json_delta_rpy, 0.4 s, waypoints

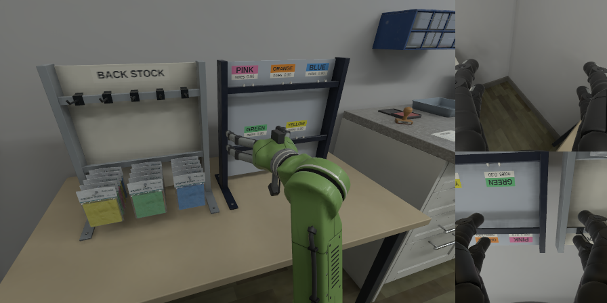R 627 -121 284, 98 17 -9, -17 98 0, 119, tips 18 -67 147, 18 67 147, -18 67 147, -18 -67 147. L 325 587 371, 52 83 -20, 85 -48 21, 126, tips 18 74 147, 18 -74 147, -18 -74 147, -18 74 147. Base. Head -5 27. Camera 123 -7 510, 89 -8 -46, -9 -100 0

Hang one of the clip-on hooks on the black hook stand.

{"right": {"position": {"x": 18.7, "y": 81.0, "z": 36.2}, "rotation": {"roll": -0.5, "pitch": -0.4, "yaw": 0.6}, "grip": 0.72, "thumb": {"thumb_x": 0.0, "thumb_y": 11.7, "thumb_z": 0.0}, "index": {"index_x": 0.0, "index_y": -18.2, "index_z": -0.1}, "middle": {"middle_x": 0.0, "middle_y": -18.2, "middle_z": -0.1}, "ring": {"ring_x": 0.0, "ring_y": 18.2, "ring_z": -0.1}}, "left": {"position": {"x": 0.2, "y": 0.3, "z": -0.1}}, "head": {"pan": -0.1, "tilt": 0.1}}
